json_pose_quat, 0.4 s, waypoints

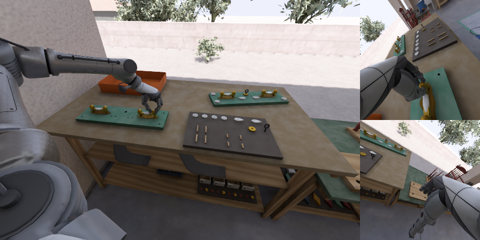R 501 -451 254, 0 0 -100, 100 0 0, 104, tips 9 -10 133, 25 112 135, 7 113 135, -11 113 131. L 582 453 67, 1 1 -100, -63 77 0, 11, tips 16 -35 133, 26 -64 136, 6 -63 135, -11 -46 60. Base. Head 29 39. Camera 128 42 482, 68 38 -63, 49 -87 0
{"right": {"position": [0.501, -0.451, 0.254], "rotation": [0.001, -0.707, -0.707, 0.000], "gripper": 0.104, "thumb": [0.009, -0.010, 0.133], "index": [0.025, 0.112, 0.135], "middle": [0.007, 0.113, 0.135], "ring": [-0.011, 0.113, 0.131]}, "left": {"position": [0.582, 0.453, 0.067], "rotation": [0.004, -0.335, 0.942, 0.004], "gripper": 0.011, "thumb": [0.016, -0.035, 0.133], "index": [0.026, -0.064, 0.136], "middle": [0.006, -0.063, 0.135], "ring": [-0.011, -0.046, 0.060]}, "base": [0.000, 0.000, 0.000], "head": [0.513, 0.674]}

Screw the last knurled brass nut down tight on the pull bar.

{"right": {"position": [0.501, -0.451, 0.255]}, "left": {"position": [0.581, 0.454, 0.067], "rotation": [-0.001, 0.073, 0.997, -0.001], "gripper": 0.000, "thumb": [0.015, -0.045, 0.130], "index": [0.024, -0.053, 0.133], "middle": [0.006, -0.057, 0.133]}, "head": [0.511, 0.675]}
